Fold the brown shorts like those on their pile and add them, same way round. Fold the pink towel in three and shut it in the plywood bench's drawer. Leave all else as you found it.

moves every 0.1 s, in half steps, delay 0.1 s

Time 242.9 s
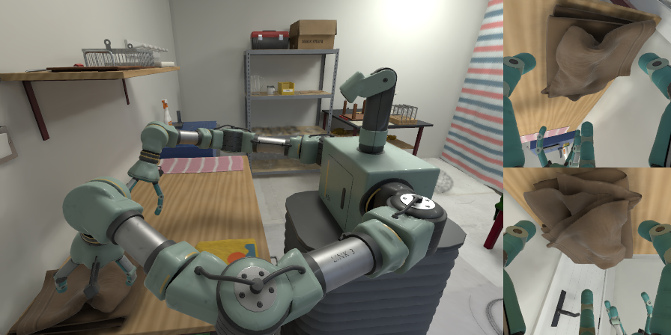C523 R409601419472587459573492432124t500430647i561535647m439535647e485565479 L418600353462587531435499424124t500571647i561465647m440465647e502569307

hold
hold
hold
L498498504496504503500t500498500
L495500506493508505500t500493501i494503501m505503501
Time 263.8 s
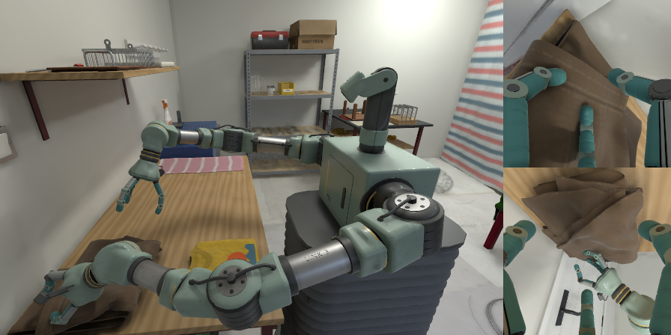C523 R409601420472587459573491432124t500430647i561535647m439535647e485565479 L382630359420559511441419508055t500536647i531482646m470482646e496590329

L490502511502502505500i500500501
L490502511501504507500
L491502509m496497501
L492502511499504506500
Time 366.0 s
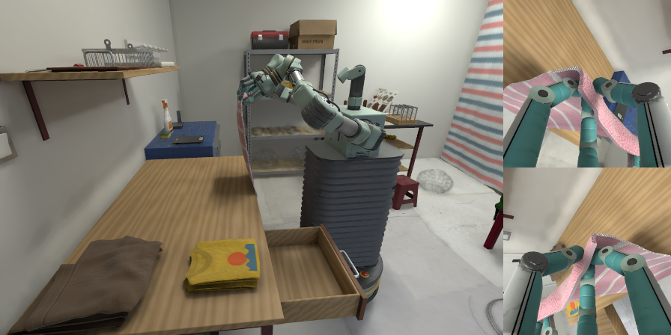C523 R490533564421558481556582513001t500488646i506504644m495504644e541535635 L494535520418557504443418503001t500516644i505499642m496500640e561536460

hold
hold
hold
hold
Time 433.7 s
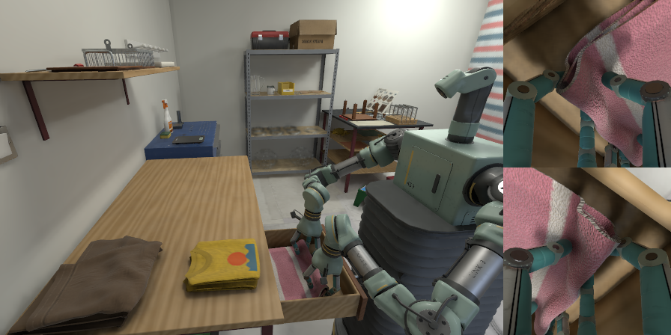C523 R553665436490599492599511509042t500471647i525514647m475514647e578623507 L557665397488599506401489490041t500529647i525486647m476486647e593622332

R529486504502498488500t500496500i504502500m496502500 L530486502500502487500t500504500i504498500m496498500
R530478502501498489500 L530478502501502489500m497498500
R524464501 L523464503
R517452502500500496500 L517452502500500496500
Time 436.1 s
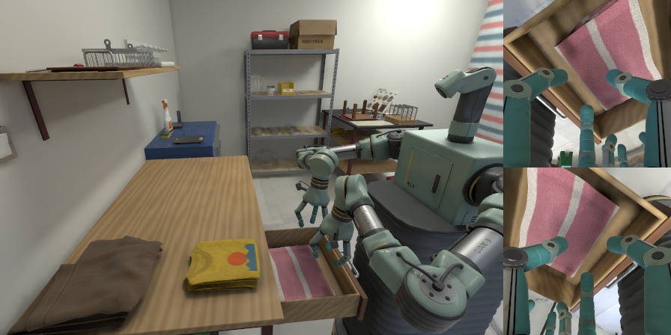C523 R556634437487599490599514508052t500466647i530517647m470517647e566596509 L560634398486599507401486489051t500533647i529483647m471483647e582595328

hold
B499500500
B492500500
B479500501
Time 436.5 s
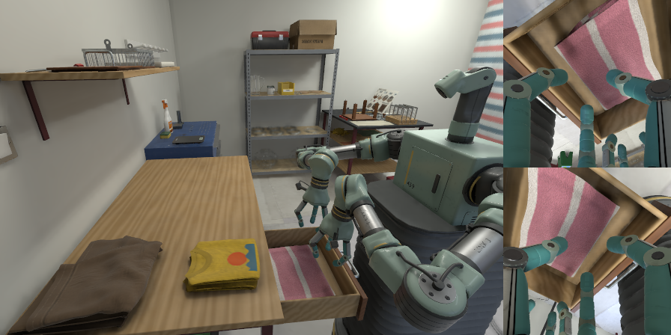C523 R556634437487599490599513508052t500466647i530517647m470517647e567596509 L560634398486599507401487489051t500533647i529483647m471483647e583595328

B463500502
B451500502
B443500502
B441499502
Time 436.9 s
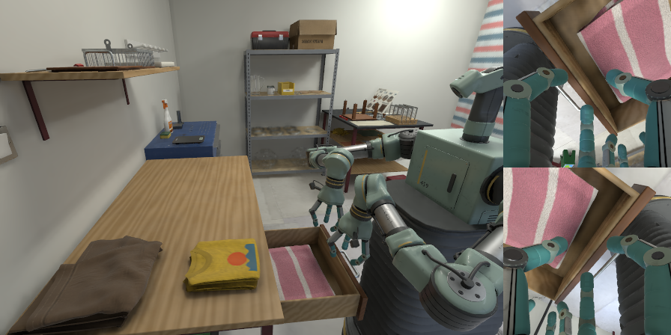C523 R576633438487599490599514509052t500466647i530517647m470517647e586595511 L580633399485599507402486489051t500533647i529483647m471483647e602594329

B443499502
B450500501
B460500501
B474500501
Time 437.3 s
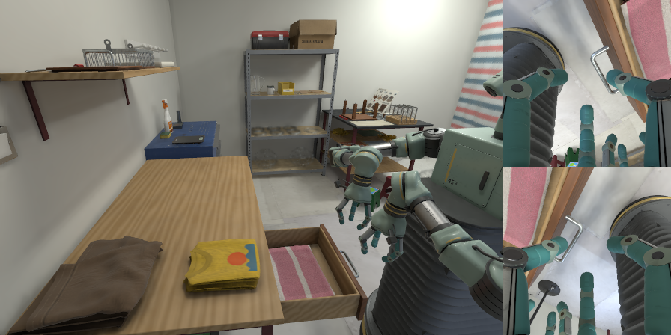C523 R598633440487599490599514509052t500466647i530517647m470517647e607596512 L602633401485599507402486489051t500533647i529483647m471483647e624595331

B489500501
hold
hold
hold
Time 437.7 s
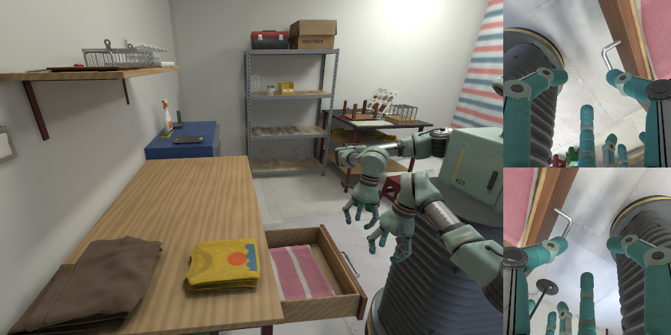C523 R599634439488599490599513509052t500466647i530517647m470517647e610596512 L603634401486599507402487488051t500533647i529483647m471483647e627595331

hold
hold
hold
hold
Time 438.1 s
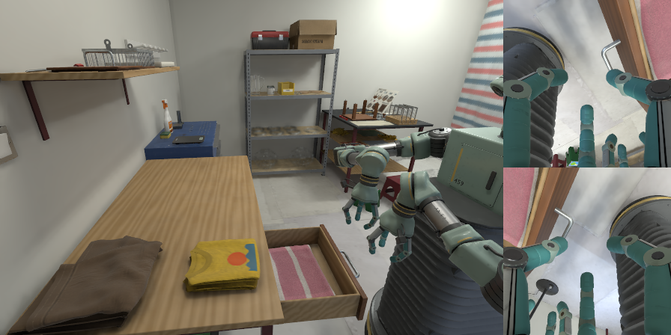C523 R600633440487599490599514509052t500466647i530517647m470517647e610596512 L605633401485599507402486488051t500533647i529483647m471483647e627595331

R500498500
hold
hold
hold
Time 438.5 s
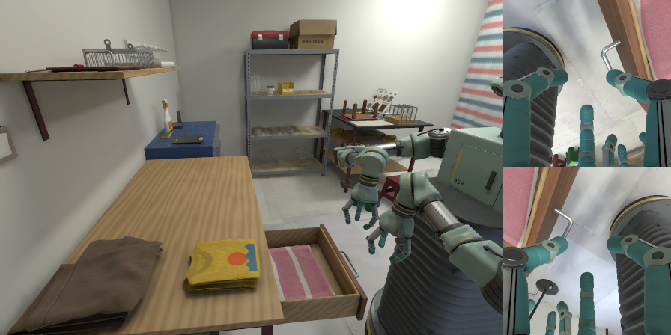C523 R600634440487599490599514509052t500466647i530517647m470517647e610596512 L604634401486599507402486488051t500533647i529483647m471483647e627595331

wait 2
L501502494499502506500t500499500i499501500m501501500
L501506489497504514500t500497500i497502500m503502500
L501510485496506521500t500494499i493504498m507504498
L502512483496506525500t500496500i496502500m503502500
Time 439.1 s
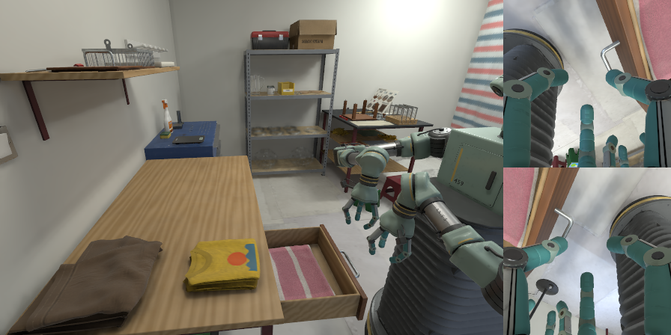C523 R600633440487599490599514509052t500466647i530517647m470517647e610596512 L604634400482598506402482490047t500531647i527484647m472484647e628596330

L500514482497506528500t500495498i494503498m505503498
L500516482496508529500t500490496i488507495m512507495
L497522480496508534500t500498500i498501500m502501500
L497526480495508536500t500494499i492504498m507504498
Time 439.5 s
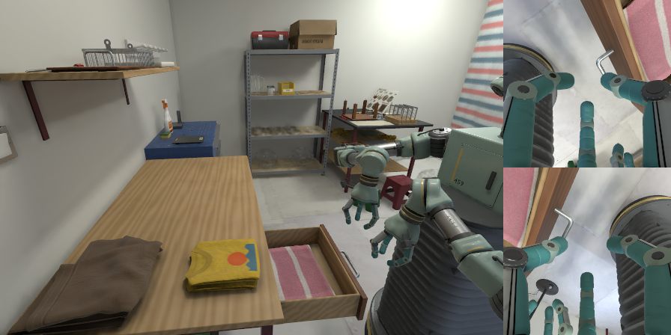C523 R600633440487599490599514509052t500466647i530517647m470517647e610596512 L603637397468595505405468494026t500522644i517490644m482489643e632602327

L495530479494510537500t500502502i502499503m497498503e552584487
L493532478493510539500t500500501i499501500m501501500
L493536478494510542500t500492497i490506495m511506496
L492540480494510542500t500497501i498501501m502501501
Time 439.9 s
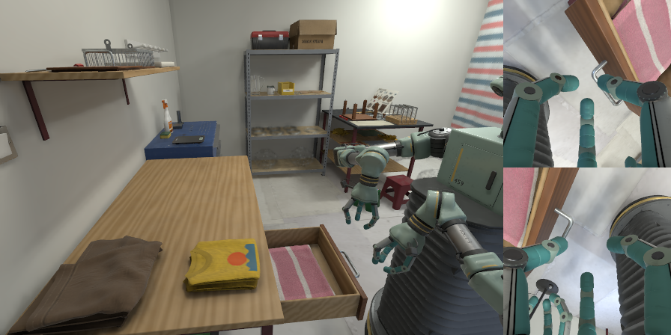C523 R600633440487599490599514509052t500466647i530517647m470517647e610596512 L601642394450586505413450500025t500522646i517491645m482490645e641615325

L491542482496508543500t500499502
L489542483496506543500t500500502i502499503m498499503
L487542486497504544500t500496500i498501501m502501501
L485544485499502545500t500495500
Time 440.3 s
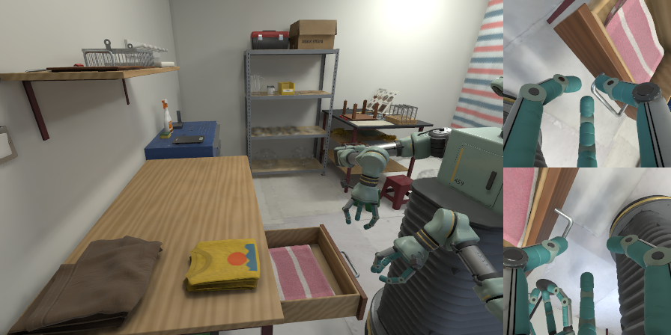C523 R600633440487599490599514509052t500466647i530517647m470517647e610596512 L599648391433574506426432504019t500518646i514492646m485491646e654627322

L486544488500500543500t500496500i496502500m504502500
L485544490502500539500t500496500i496502500m504502500
L486542493502500535500t500495500m504502500
L486540493503500533500i496502500m504502500
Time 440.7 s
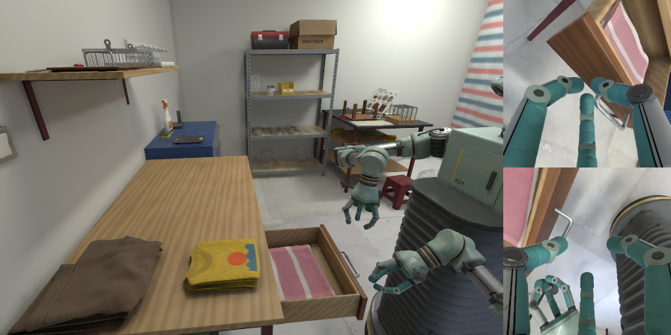C523 R600633440487599490599514509052t500466647i530517647m470517647e610596512 L596655389419558506442418504008t500512646i510494646m489493646e664631319

L488538494502502530500t500496500i496502500m504502500
L489534494501502528500t500495500i496503500m504503500
L493524496501502521500i496503500m504503500
Lt500497499i496503498m504503498
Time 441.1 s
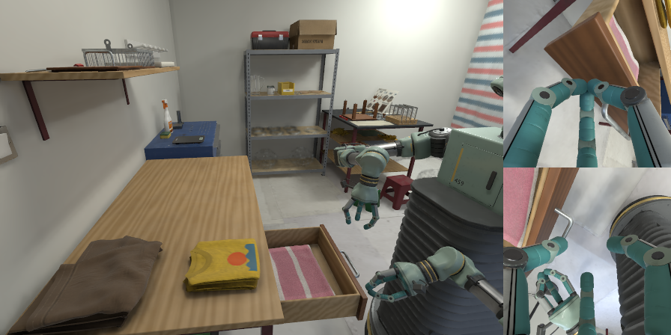C523 R600633440487599490599514509052t500466647i530517647m470517647e610596512 L594661388411544507456410503000t500508647i507496647m492495647e668633317

Lt500495498i494504497m506504497
Li493504496
hold
hold
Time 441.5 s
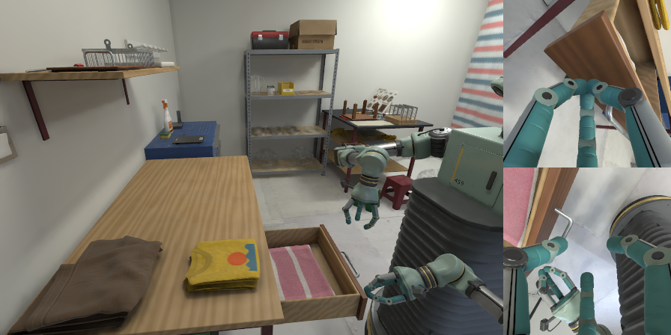C523 R600633440487599490599514509052t500466647i530517647m470517647e610596512 L593662388409541507459409503000t500507647i506496647m493496647e669634317

L494498499
L487498500
L482498500
L480496499
L480496499
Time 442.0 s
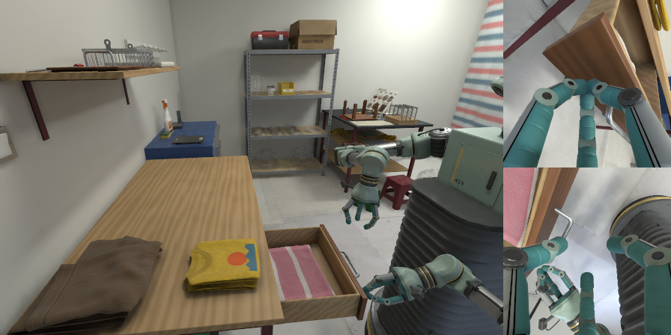C523 R600633439487599490599514509052t500466647i530517647m470517647e610596512 L591663388409541507459409503000t500507647i506496647m493496647e668633318

L480496499
L482498500
L485498499
L485498499i494503497m506503497
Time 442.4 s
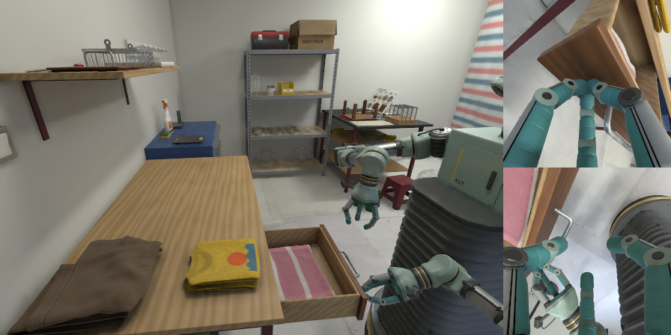C523 R600633439487599490599514509052t500466647i530517647m470517647e610596512 L588663388409541507459409503000t500507647i506496647m493496647e666632318

L485496499
L483496498t500493496i489506494m511506494
L479498498t500485490i478513483m522513484
L472500497t500478483i469519471m531519472
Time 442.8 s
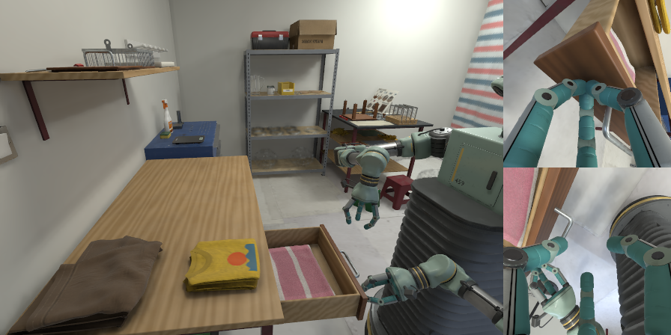C523 R600633440487599490599514509052t500466647i530517647m470517647e610596512 L587662388409541508459409503000t500505646i506495648m494495647e665632318

L467500494t500478484
L460498495
L457498496i471519473
L454498494i470520473
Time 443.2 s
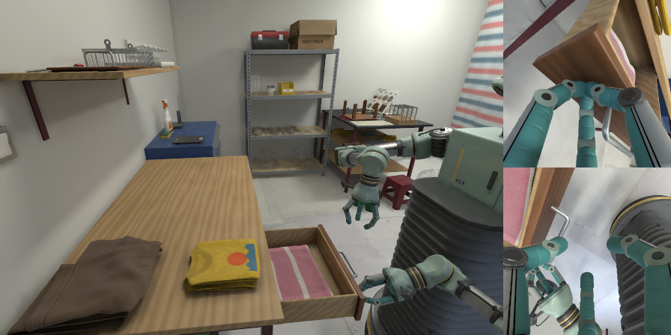C523 R600633439487599490599514509052t500466647i530517647m470517647e610596512 L583662387409541508459409503000t500504644i504495646m494495647e663631318

L449498494
L443498493
L438498493
L434498493
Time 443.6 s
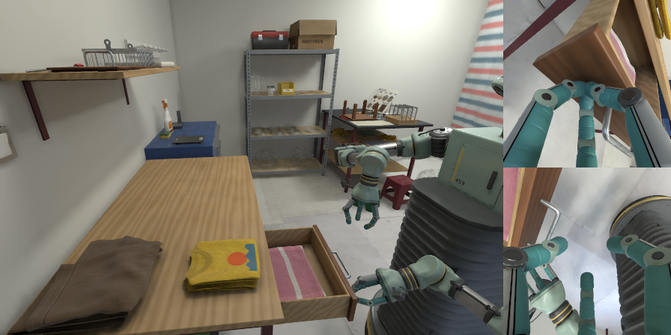C523 R600633440487599490599514509052t500466647i530517647m470517647e610596512 L577662387409541508459409503000t500504644i504495646m494495647e660629319

L432498492
L429498492
L428498491
L426498491
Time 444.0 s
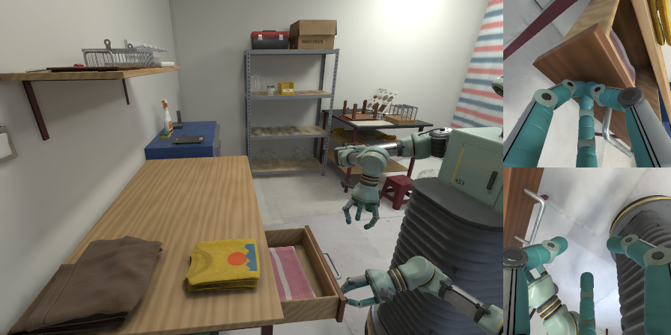C523 R600633440487599490599514509052t500466647i530517647m470517647e610596512 L568662386409541508459409503000t500504644i504495646m494495647e655627321

L424498490
L424498490
L426498491
L426498491
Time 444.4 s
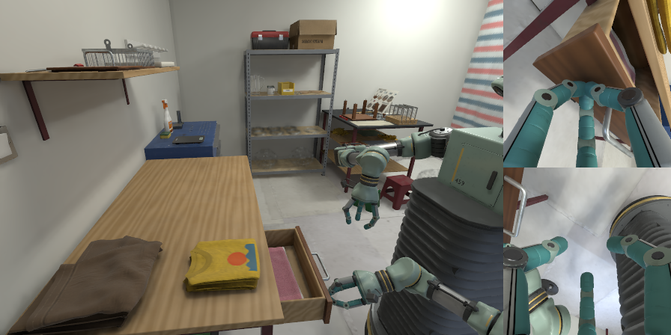C523 R600633440487599490599514509052t500466647i530517647m470517647e610596512 L558662385409541508459409503000t500504644i504495646m494495647e650625324

L427498489
L427498489
L429498490
L431496489
